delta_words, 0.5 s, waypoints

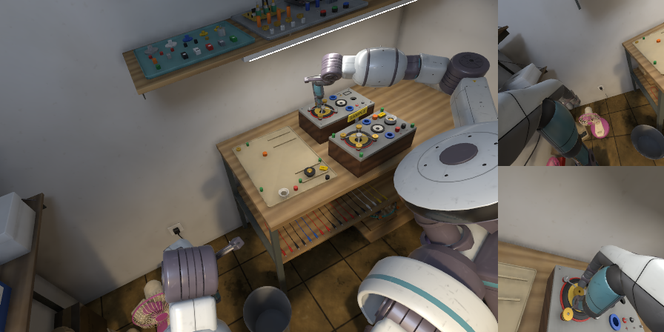R 212 755 1163, -2 100 0, -3 0 100, 8, tips 22 38 153, 24 78 155, 9 56 78. L -232 651 308, 0 100 0, 69 0 -72, 119, tips 21 14 152, 30 -130 154, 6 -130 154. Base. Camera 944, -11 69 72, 99 16 0

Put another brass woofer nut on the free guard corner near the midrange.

R right 81 down 9 away 6 cw 20 close 8t501507498i501494499m500500500 L right 0 B500500500
